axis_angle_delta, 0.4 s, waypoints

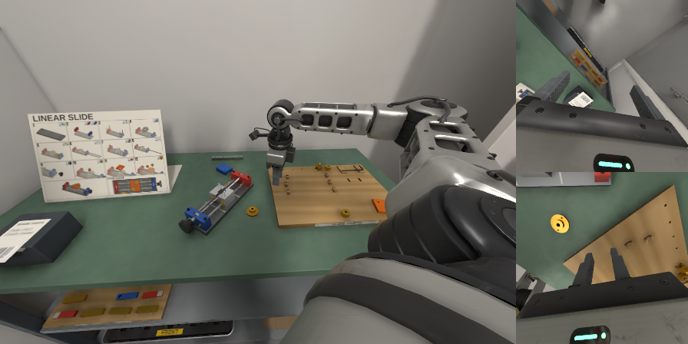R 385 -409 99, 1 -4 -100, 48 -88 4, 31. L 420 262 301, 0 0 -100, 0 100 0, 110. Base. Head -43 36. Camera 104 -60 444, 59 -55 -59, -68 -73 0

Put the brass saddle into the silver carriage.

right position: -1.6 -14.5 -0.3; rotation: 0.20 0.13 0.97 6.0
left position: 0.0 0.0 0.0
base: 0.0 0.0 0.0
